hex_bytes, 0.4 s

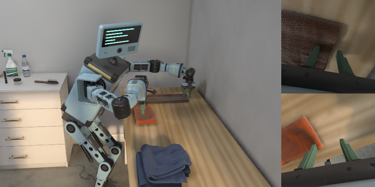R 30 810 1665, 10 99 0, -10 1 -100, 59. L 408 925 2197, -8 100 -1, 99 8 10, 43. Base. Camera 1772, 1 38 92, 100 -1 0

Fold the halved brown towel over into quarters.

80080080080080080076F80180B89E8008008009C4800800800
